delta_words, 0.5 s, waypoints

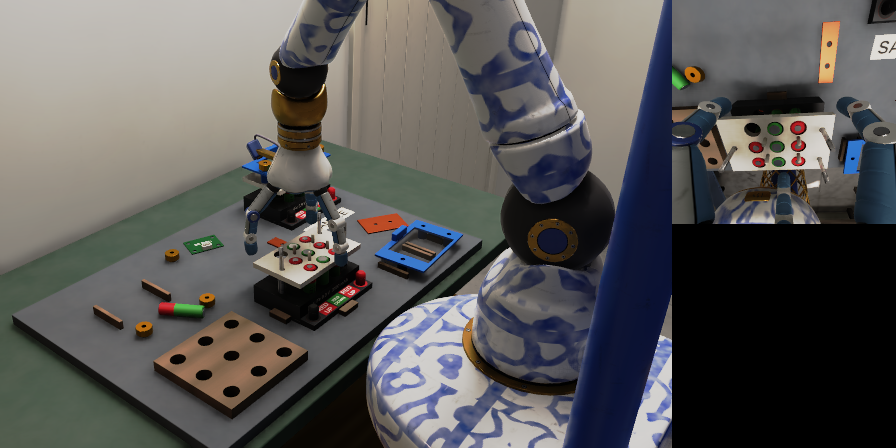R -43 535 922, 0 100 -2, 94 0 33, 131, tips 0 -72 146, 63 36 147, -66 38 147. Base. Camera 630, 1 48 88, 100 -2 0

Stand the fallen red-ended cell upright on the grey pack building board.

R up 27 close 3t500500500i500500500m504498500 B500500500
